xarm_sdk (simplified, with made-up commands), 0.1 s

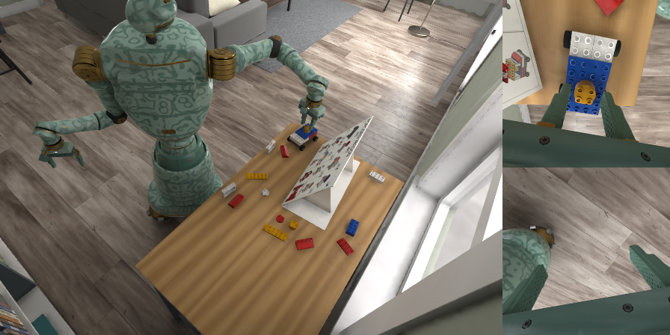R 194 -472 681, 1 0 -100, 5 -100 0, 110. L 134 627 844, 0 0 -100, -83 -56 0, 40. Base. Camera 1102 230 1741, -62 10 -78, 9 99 6
right.set_servo_cartesian([193.8, -472.1, 680.7, 179.7, -0.6, 2.8])
right.set_gripper_position(850)
left.set_servo_cartesian([133.9, 627.5, 843.7, -179.8, 0.1, -55.8])
left.set_gripper_position(309)
base.move(0.0, 0.0, 0.0)

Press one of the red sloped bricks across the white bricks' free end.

right.set_servo_cartesian([194.0, -472.1, 680.6, 179.8, -0.6, 2.8])
left.set_servo_cartesian([160.3, 586.5, 840.4, -180.2, -0.1, -67.8])
left.set_gripper_position(603)
base.move(0.2, -0.1, 0.0)
